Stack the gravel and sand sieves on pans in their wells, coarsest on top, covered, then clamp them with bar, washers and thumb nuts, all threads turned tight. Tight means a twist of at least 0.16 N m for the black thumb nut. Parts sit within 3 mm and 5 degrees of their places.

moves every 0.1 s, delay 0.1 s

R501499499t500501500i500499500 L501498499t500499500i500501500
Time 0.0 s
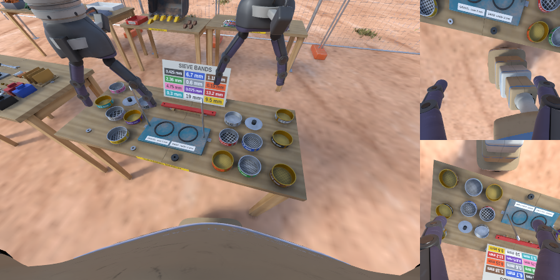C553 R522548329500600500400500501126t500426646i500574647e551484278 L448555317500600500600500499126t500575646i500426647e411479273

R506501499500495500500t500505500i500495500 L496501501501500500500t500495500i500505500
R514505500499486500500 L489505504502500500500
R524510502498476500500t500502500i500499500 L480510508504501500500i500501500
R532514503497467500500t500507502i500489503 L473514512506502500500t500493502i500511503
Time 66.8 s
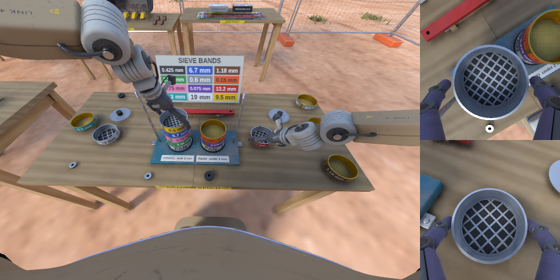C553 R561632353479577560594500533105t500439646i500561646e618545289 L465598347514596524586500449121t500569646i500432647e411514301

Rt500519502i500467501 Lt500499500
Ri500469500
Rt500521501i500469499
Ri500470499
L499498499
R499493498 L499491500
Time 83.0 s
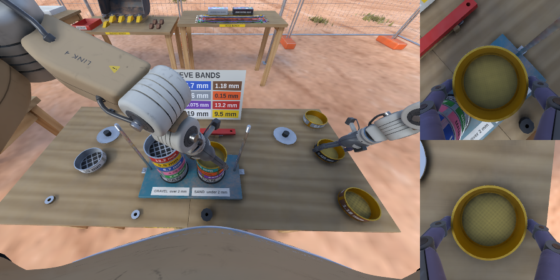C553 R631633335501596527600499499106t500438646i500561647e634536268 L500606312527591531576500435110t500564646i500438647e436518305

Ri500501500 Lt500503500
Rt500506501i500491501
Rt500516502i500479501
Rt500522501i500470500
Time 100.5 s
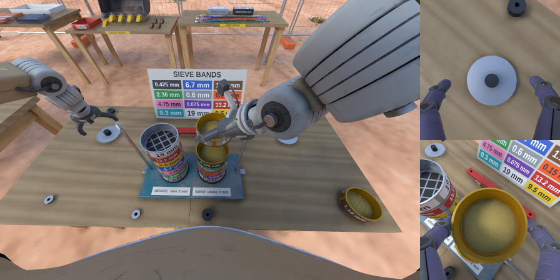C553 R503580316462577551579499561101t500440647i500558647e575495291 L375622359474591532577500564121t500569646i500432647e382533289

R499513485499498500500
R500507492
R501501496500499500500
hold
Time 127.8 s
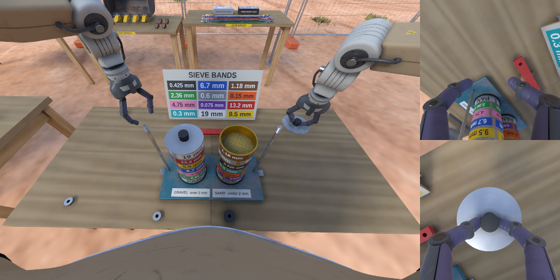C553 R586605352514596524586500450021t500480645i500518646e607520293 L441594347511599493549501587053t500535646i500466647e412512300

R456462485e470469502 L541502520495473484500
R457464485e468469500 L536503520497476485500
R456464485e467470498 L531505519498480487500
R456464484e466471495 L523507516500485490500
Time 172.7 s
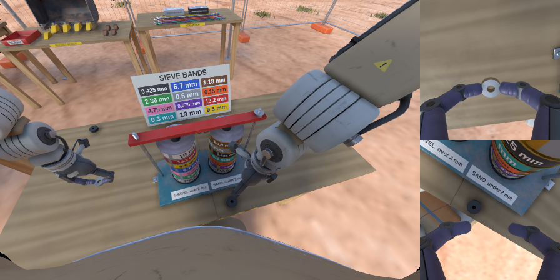C553 R526611289494600508569499572050t500466632i500533632e568503297 L409617295500600500599500513022t500521630i500483630e367533270

R490534487 L523457523499499500500e524456518
R494525490501500502500 L524456522e526454513
R496518493 L525455521500499500500e529455509
R498509496501500501500 L525455518e529461505
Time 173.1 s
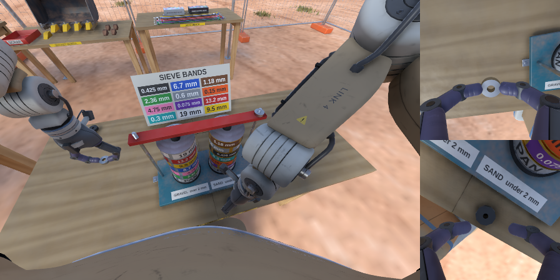C553 R521626283492599509570499571050t500466632i500533632e556517301 L419599305499600499599501515022t500521630i500483630e378513278

L526455515e528467503
L529456510e530468501
L533457506e531470500
L537462499500502500500e531476502
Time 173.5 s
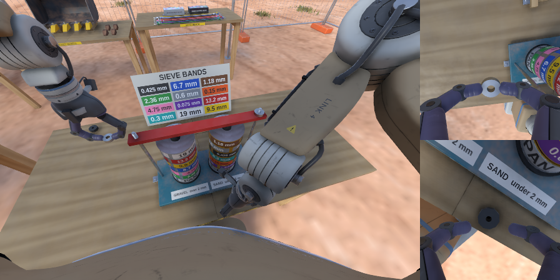C553 R520629283491599510570499571050t500466632i500533632e554519302 L430581312499600499599501515022t500521630i500483630e390497278

L540468493500503500500e529482503
L539478488500503500500
L534489486500503499500
L526497487
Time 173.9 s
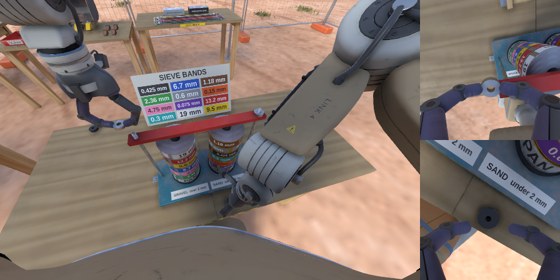C553 R520629283491599510570499571050t500466632i500533632e553520302 L446568310499600500599501512022t500521630i500483630e402488278

L518500489500502500500
L509500493
R501498499
L501499499499500499500
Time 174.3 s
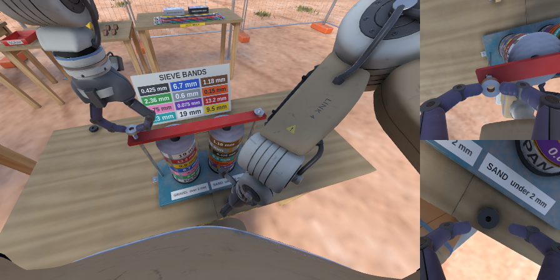C553 R520629283491599510570499571050t500466632i500533632e553519302 L454568306499600500600501509022t500521630i500483630e406486280

hold
hold
R500511498e500521505 L498501499
R499522498e501536508 L496504498
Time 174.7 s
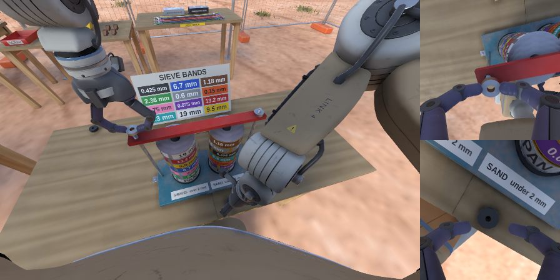C553 R520629283491599510570499571050t500466632i500533632e554519302 L454568306500600499600500509022t500521630i500483630e406487280

R500523498e502535507 L497505499
R501517499e504530506 L499504499
R501511499e507524504
R500507498e506520503
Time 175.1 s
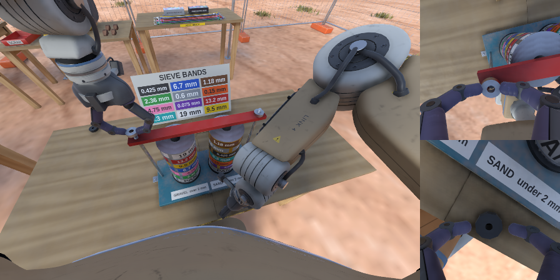C553 R520638283491599510570499571050t500466632i500533632e554531304 L452570306500600499600500509022t500521630i500483630e405488280

R500503498e503512501
Re503508501
hold
hold
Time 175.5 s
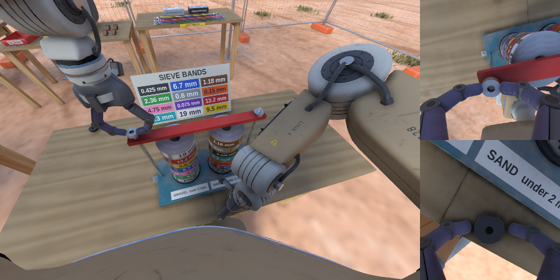C553 R520640282491599510570499571050t500466632i500533632e555536305 L452571306500600499600500509022t500521630i500483631e405488280

hold
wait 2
R499498499
hold
hold
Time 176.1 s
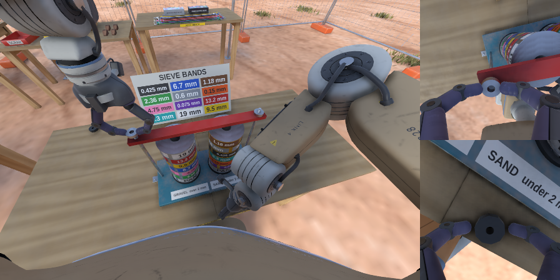C553 R519640282491599510570499571050t500466632i500533632e555536305 L452571306500600499600500509022t500521630i500483631e405488281

hold
L500503499
L500506499
L500506499
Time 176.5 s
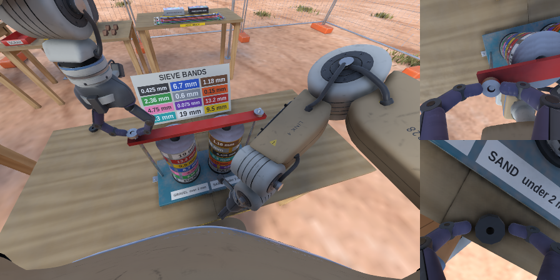C553 R519640282491599510570499571050t500466632i500533632e555536305 L452572306500600499600500509022t500521630i500483631e405488281

L500505498
L500503498
hold
hold
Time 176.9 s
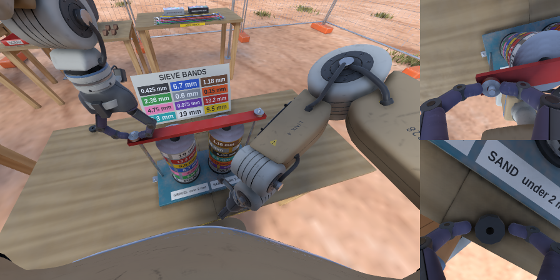C553 R519640282491599510570499571050t500466632i500533632e555536305 L452574306500600499600500509022t500521630i500483631e404490282

hold
Rt500505499i500495499 Lt500498499i500503499
R501499499500501500500 Lt500499500i500501500
Rt500504499 Lt500502500i500498500
Ri500494499 Lt500504500i500496500
